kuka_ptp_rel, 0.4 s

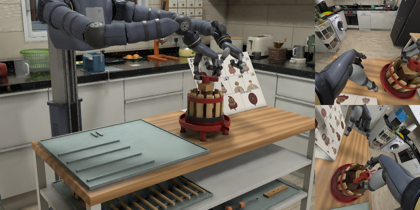R joints 73 17 -66 62 69 -61 -5, 694 -37 235, 0 0 -100, 72 69 0, 51, tips 15 14 125, 24 80 125, 6 80 126, -10 40 66, -21 39 60. L joints 76 35 -82 65 89 -37 37, 728 138 237, 0 -57 -82, -100 0 0, 70, tips 15 12 123, 15 -103 125, 6 -44 74, -10 -40 66, -21 -39 59. Torso joints 880. Base. Camera 1230 -1312 499, -49 83 -27, 86 51 0

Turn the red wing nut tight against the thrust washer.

R: PTP_REL {A1 1.04, A2 0.26, A3 -3.96, A4 4.60, A5 -11.11, A6 -1.23, A7 23.93}
L: PTP_REL {A1 -0.04, A2 -0.04, A3 0.02, A4 -0.11, A5 0.06, A6 0.01, A7 -0.11}
L: GRIP(70.4)
